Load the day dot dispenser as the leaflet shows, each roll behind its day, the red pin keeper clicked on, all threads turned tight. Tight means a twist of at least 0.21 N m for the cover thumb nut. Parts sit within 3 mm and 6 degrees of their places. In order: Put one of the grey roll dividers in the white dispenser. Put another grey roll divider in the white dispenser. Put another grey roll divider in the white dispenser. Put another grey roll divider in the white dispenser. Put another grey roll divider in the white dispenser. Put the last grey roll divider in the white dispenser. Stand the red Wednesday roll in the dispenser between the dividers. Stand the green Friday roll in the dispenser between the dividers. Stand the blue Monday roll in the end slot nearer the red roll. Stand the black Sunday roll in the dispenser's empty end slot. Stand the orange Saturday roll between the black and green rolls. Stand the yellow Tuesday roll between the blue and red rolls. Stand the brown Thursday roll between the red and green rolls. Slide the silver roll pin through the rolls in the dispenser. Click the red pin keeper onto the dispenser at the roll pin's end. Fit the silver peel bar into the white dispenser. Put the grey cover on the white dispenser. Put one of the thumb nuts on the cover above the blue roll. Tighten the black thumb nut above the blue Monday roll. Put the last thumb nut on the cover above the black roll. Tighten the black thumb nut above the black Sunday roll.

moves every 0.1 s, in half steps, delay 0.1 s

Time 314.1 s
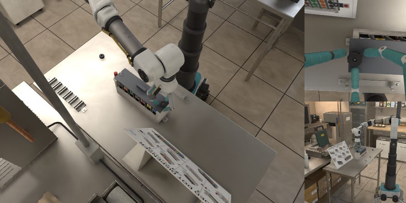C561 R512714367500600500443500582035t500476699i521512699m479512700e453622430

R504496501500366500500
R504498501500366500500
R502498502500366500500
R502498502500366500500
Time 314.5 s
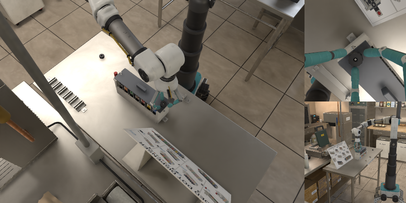C561 R512714367500600500401500515035t500476699i521512699m479512700e453621429

R502498500500366500500
R502498500502366500500
R502498502502366500500
R502498502500366500500
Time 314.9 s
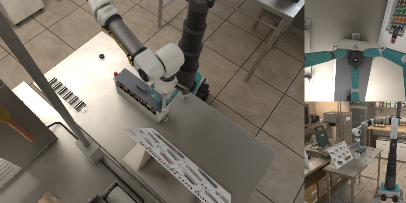C561 R512714367500600500421500438035t500476699i521512699m479512700e453619429

R502498502500366500500
R502498502500366500500e500488498
R504498501500366500500
R504498501500374500500
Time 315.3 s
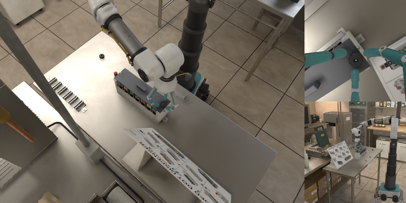C561 R512714367500600500491500400035t500476699i521512699m479512700e453618429

R502498502500412502500
R502496502500454502500
hold
hold
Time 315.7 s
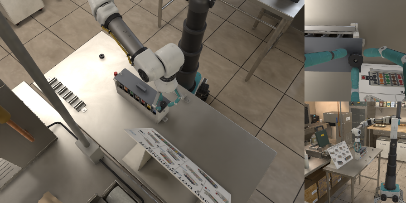C561 R512714367500600500539500408035t500476699i521512699m479512700e453617428

hold
Rt500502500i498499500m504498499
Rt500504500i496497500m506497499
hold
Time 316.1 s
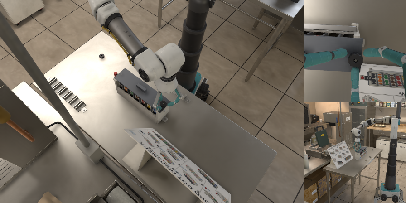C561 R512714367499600500539500408030t500478699i519511699m482510699e453617428

Rt500504500i496498500m504498500
Rt500504500i496498500m499500500
Rt500504500i500501500
Rt500501500i496498499m505497499
Rt500505498i491494497m511494497
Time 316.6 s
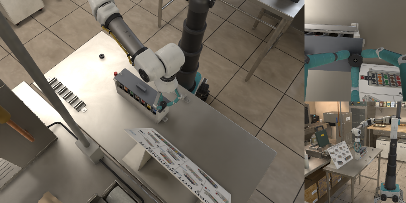C561 R512714367499600500539500408024t500483699i516509700m484509700e453617428

Rt500503499i493495498m508496498
Rt500504498i492495497m508496497
R502498502500508500500t500505498i490495497m509495497
R502498502500546500500t500506498i490495496
R502498502500590500500m510495497
R502498502500620500500i489495496m510494496
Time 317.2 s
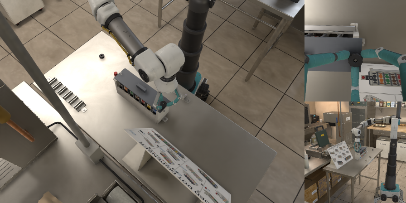C561 R512714367500600500525500403023t500483698i516509699m484509699e453617429

R502498502500632500500
R502498502498634500500
R502498502498636500500
R502498502498636500500t500507498i487494496m510493497
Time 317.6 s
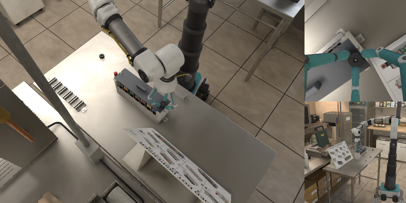C561 R512714367500600500449500414023t500483698i517509699m485509699e453619429

R502498502500636500500
R502498502500634500500t500509497i486493495m512492496
R502498502500634500500
R502498502498634500500i485493495
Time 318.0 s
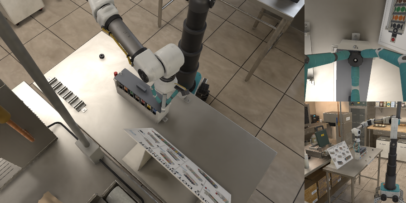C561 R512714367500600500402500478023t500483698i517508699m485509699e453620429

R502498502498636500500e497502503
R502498502500636500500
R502498502500636500500
R502498502500636500500
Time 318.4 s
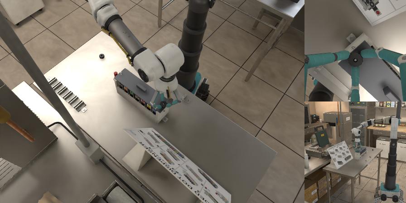C561 R512714367500600500418500557023t500482698i516508699m485508699e452621430

R503498503500636502500
R503498503500636502500
R503498503500634502500
R502496502498634500500
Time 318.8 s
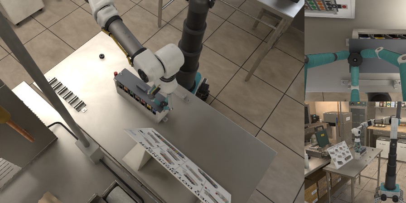C561 R512714367500600500485500599023t500482698i516508699m485508699e453623430

R502496502498634500500
R502496502498636500500
R502498502500636500500
R503498503500636500500
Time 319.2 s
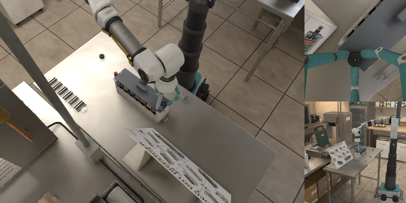C561 R512714367500600500562500579023t500482698i516508699m485508699e452625431

R502496502500636500500
R503496503500636500500
R503498503500634500500i487493495m513492495e500508502
R503498503500634500500
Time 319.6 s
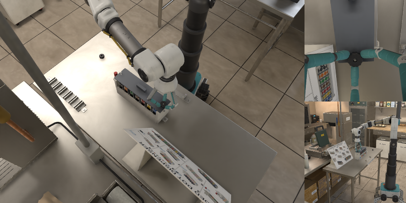C561 R512714367500600500600500508023t500482698i516508699m484508699e452627432

R502496502500628502500
R502496502500590502500
R502496502500546500500
hold
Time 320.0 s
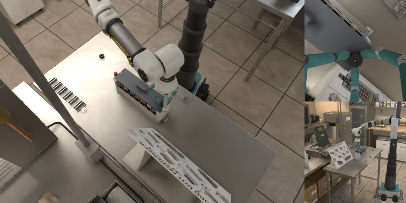C561 R512714367500600500583500444023t500483698i516508699m484508699e453629432

hold
hold
R503498503t501506498i490494496m510494496
R503498503500494502500t500502500i497498499m503498499
R503498503500456502500t500499500i501500500m499500500
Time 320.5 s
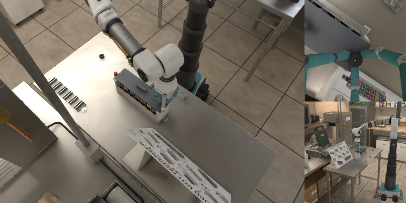C561 R512714367500600500582500442023t500483698i516508699m484508699e452629432

R504498501500412500500i501501500m499500500
R504498501500380500500t500498500i502501500m499501500
R502498502500368500500t500497500i503501500m500502500
R502498502500364500500i502501500m499502500
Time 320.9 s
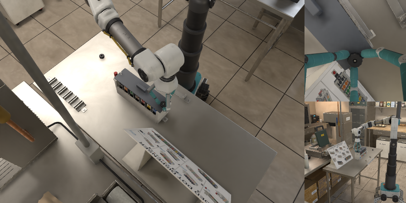C561 R512714367500600500599500490028t500480699i518509699m482509700e452627431

R502498502500364500500
R502498502500366500500i501501500
R502498500500366502500t500499500i501501500m499501499
R502498500500364502500t500499501i501501500m499501500
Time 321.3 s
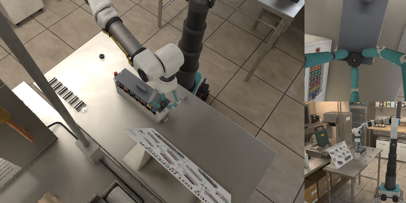C561 R512714367500600500575500566031t500478698i520510699m480511700e452625431

R504498501500364500500t500498501i501501500
R502498502502364500500
R502498502500366500500
R502498500500366500500
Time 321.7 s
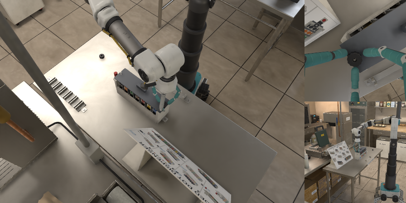C561 R512714367500600500503500600035t500477699i521511699m479511700e453623430

R502498502500366500500
R502498502500364500500
R502498502500364500500
R504498501500364500500
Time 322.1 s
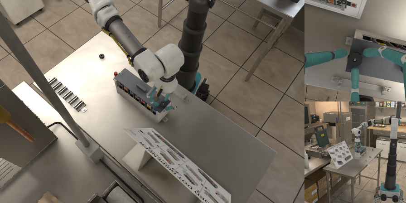C561 R512714367500600500429500571035t500476699i521512699m479511700e452622430

R504498501500366500500
R502498502500366500500
R502498502500366500500
R502498502500364500500
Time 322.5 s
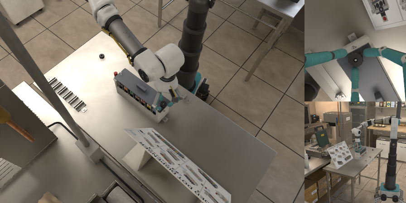C561 R512714367500600500400500497035t500476699i521512699m479511700e452620429

R502498502500364500500
R502498502502364502500
R502498502502366502500
R502498502500366500500
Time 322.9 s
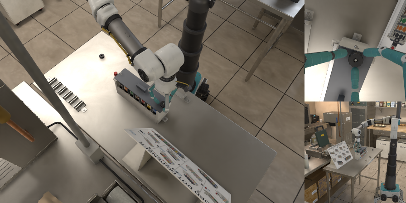C561 R512714367500600500434500424035t500476699i521512699m479511700e453619429

R502498502500366500500e500488498
R502498502500364500500
R504496501500372500500
R504498501502410500500
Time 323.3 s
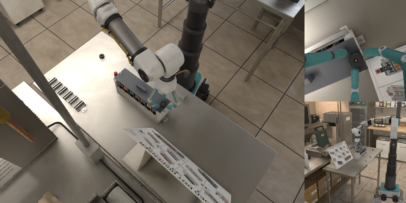C561 R512714367500600500510500401035t500476699i521512699m479511700e453617429

R504498501500454500500
R502498502
hold
hold
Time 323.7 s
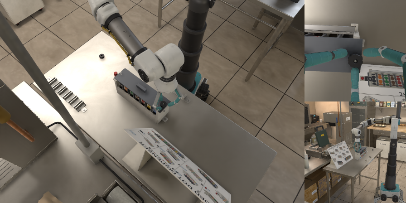C561 R512714367500600500539500408035t500476699i521512699m479511700e453617429

Rt500503500i498499500m503499500
Rt500505500i496498500m505498500
Rt500505500m505497500
Rt500505500i496498500m505497500
Ri496498500m500500499
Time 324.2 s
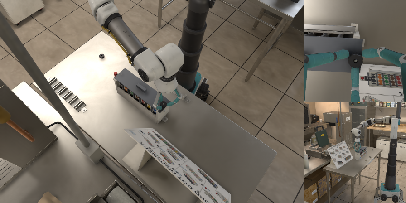C561 R512714367500600500539500408025t500482700i517510699m483510700e453617429

Rt500502499i498499499m504498498
Rt500505498i493496498m510494497
Rt500507497i491495496m512493496
Ri491495497
hold
R502498502500506500500
R502498502500544500500i491496497
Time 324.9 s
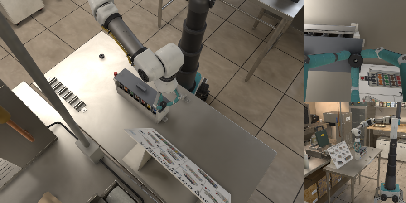C561 R512714367500600500538500407023t500483699i516509699m484509699e453617429

R502498502500588500500
R504498501500620500500
R504498501500632500500
R502496502500636500500
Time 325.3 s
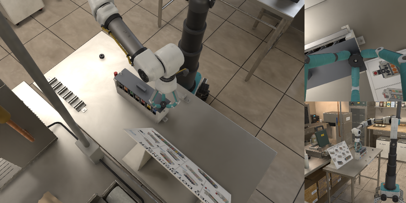C561 R512714367500600500478500402023t500483699i516508699m485509699e453618429

R502496502500636500500
R502498502500636500500t500507498i488496496m511492496
R502498502500636500500t500506499i489497497m509493497
R502498502500636502500
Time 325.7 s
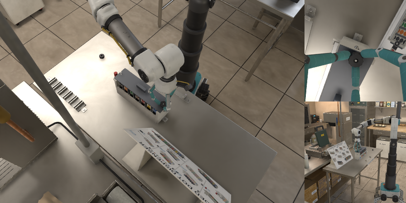C561 R513714367500600500413500450023t500483699i517508699m485509699e453620429

R502498502500634502500
R502498502498634502500t500507498i488497497m509493497
R500496502498634500500t500508497i487496496m511492496e497502503
R501496504498636500500t500509497i485495496m512491496
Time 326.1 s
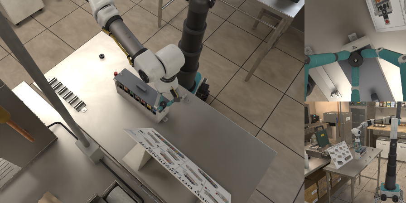C561 R513714367500600500404500529023t500483699i517508699m485509699e453621429

R501498504500636500500t500510497i485495495m513491495
R503498503500636500500m513492495
R503498503500636500500i485496495
R503496503500636500500
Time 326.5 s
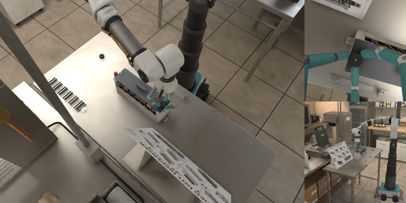C561 R512714367500600500456500590022t500483699i516508699m485508699e452622430

R503496503500634500500
R503496503500634502500
R503496503500634502500
R503496503500636502500
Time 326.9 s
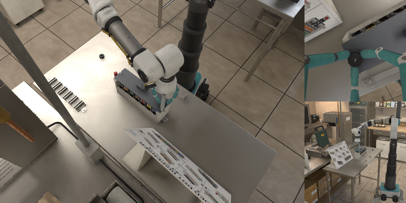C561 R512714367500600500535500594022t500483699i515508699m484508699e452624430

R503496503498636500500
R503496503498636500500
R505496503500634500500
R505496503500634500500i487494496m515493496e500508502
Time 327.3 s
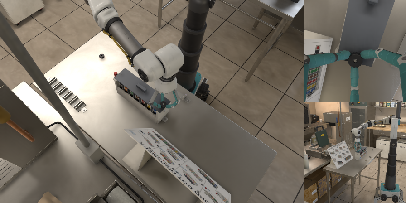C561 R512714367500600500592500538022t500483699i515509699m484508699e452626431

R505496503500636500500t500506498i492497497m511496497
R504496501500636500500t500507498i491496497m512496497
R504496501500628500500i491497497m511495496
R504496501500590500500t500508498i489496497m512494496
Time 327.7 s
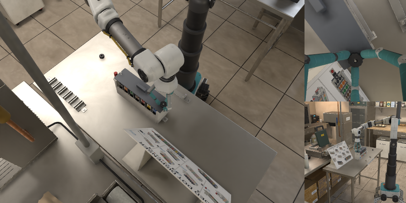C561 R512714367500600500591500459023t500483699i516508699m484509700e453628432

Rt500509497i488495496m513493495
Rt500506498i490497497m510494497
hold
hold
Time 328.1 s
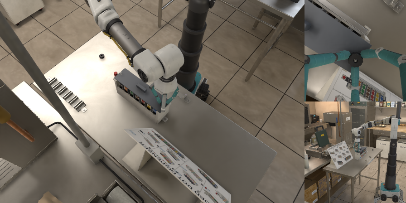C561 R512714367500600500582500442023t500483699i516509699m484509700e453629432

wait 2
Rt500503499i495498498m505498498
R502498502t500501500i500500501m500500501
Rt500499500i501501500m499501500
Rt500499500i501501500m499501500
Rt500498499i502501499m498501499
Rt500497500i502502500m498501500
Rt500497500i502502500m497502500
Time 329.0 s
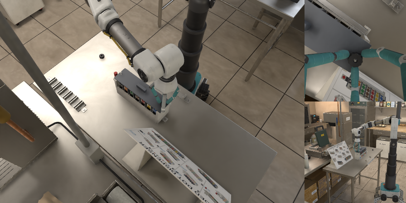C561 R512714367500600500582500442029t500480699i518510699m481510700e453629432

Rt500497500i502501500
R502498502500476500500t500498500i502501500
R502498502500434500500
R502498502500394500500
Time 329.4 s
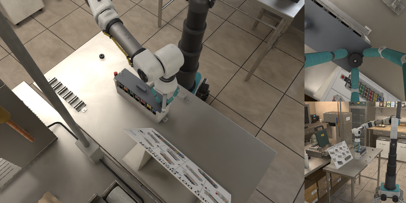C561 R512714367500600500589500455035t500477699i521512699m479512700e453628432

R502498502500374500500
R502498502500366502500
R502498502500366500500
R504498501500364500500
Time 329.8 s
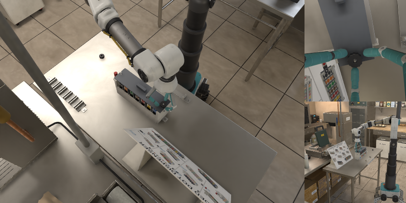C561 R512714367500600500595500531035t500477699i521512699m479512700e453626431

R502498502500366500500
R502498502500364500500
R502498502500366500500
R502498502500364500500
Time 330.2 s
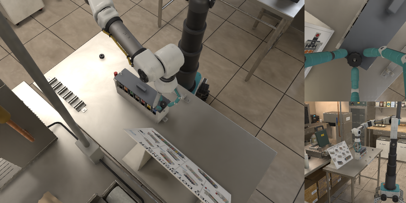C561 R512714367500600500543500590035t500477699i521512699m479512700e452624430

R502498502500366500500
R504498501500364500500
R504498501500366500500
R502498502500364500500
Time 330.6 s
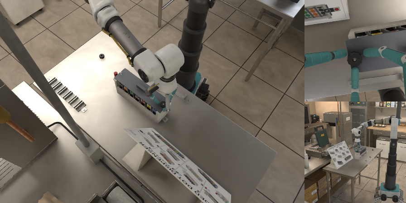C561 R513714367500600500463500593035t500477699i521512699m479512700e453623430

R502498502500366500500
R502498502500366500500
R502498502500366500500e501486496
R502498502500364500500
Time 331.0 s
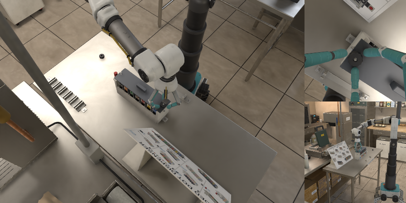C561 R512714367500600500407500537035t500477699i521512699m479512700e453621430

R502498500500364500500
R502498502500364500500
R502498502500366500500
R502498502500366500500
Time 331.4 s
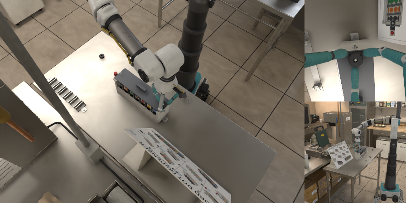C561 R512714367500600500410500457035t500477699i521512699m479512700e452619429

R502498502502366500500
R502498502502364502500
R504498501500364502500
R504498501500364500500
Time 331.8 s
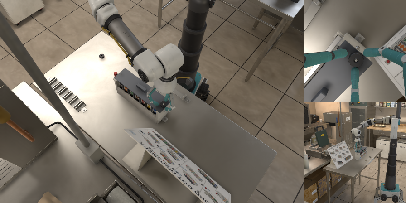C561 R512714367500600500470500405035t500477699i521512699m479512700e453618429

R504498501500366500500
R502496502500390500500
R502496500500434500500
R502498502500472500500
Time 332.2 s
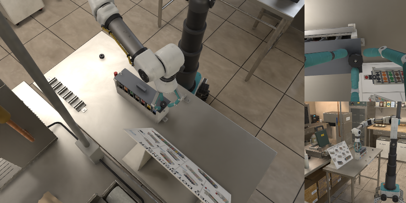C561 R512714367500600500536500407035t500477699i521512699m479512700e453617429

R502498502
hold
hold
Rt500504500i496498500m506497499
hold
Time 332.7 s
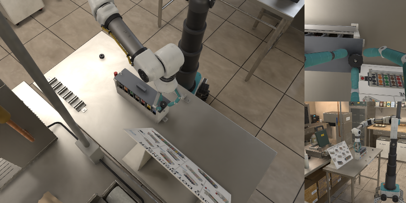C561 R512714367500600500539500408033t500478699i520511699m480511700e453617429

hold
Rt500503500i496498500m500501500
Rt500503500m500501500
Rt500500501i499500500m501500500
Rt500502499i495497498m507496498
Rt500507497i490494496m512493496
Rt500506498i491495497m510494497
hold
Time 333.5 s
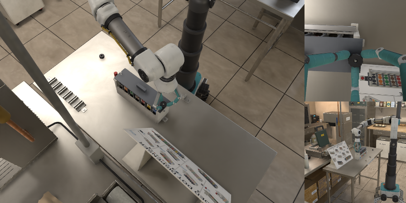C561 R512714367500600500538500408023t500483698i516509699m484509699e453617429

R502498502500524500500
R502498502500568500500
R502498502500608500500i491496497
R502498502500628500500
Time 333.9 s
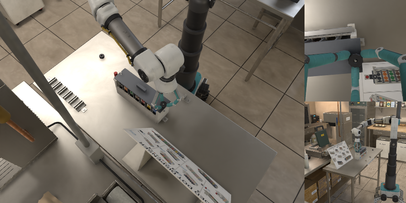C561 R512714367500600500507500400023t500483699i516508699m484509699e453618429

R502498502500632500500
R502498502500634500500e500502500
R502498502500636500500
R502498502500636500500i489497497
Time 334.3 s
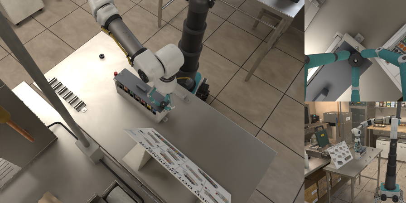C561 R512714367500600500433500426023t500483699i517508699m485509699e453619429

R502498502500636500500
R502498502500634502500
R502498502500634502500i489498497
R503498503498636502500i488498497m508494497
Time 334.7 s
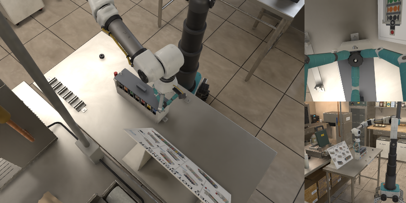C561 R512714367500600501400500499023t500483699i516508699m485509699e453620429

R503498503498636500500i489498497
R503496503498636500500i488497497
R503496503500634500500t500507498i487496496m510494496
R503498503500634500500t500508498i485496496m511493496
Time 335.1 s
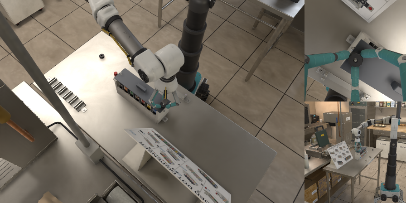C561 R512714367500600500431500572023t500483699i516508699m485509699e452621430

R503498503500636500500t500509497i485496495m512493496
R503498503500636500500
R503496503500636500500
R503496503500634500500
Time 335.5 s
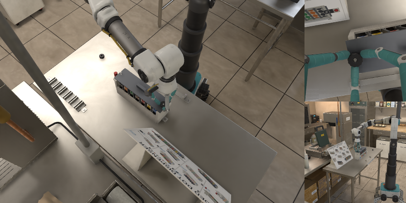C561 R512714367500600500506500600022t500483699i515508699m484508699e452623430

R503496503500634502500e500504502
R505496503500636500500
R505496503500636500500
R505498503500636500500
